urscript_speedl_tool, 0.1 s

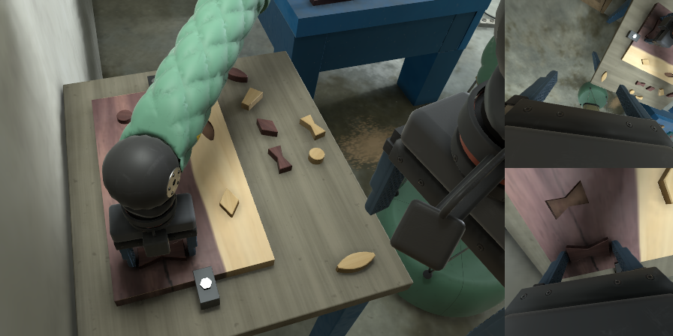R -112 619 310, -1 100 1, 97 1 23, 82. L 149 299 149, 0 100 0, -46 0 89, 110. Camera 653, 4 79 61, 100 -5 0

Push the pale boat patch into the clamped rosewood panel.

speedl(in_tool([0.000, 0.001, -0.031, 0.00, 0.00, 0.00]), a=5) # right
rq_move(65) # right
speedl(in_tool([0.000, 0.000, 0.000, 0.00, 0.00, 0.00]), a=5) # left
rq_move(0) # left
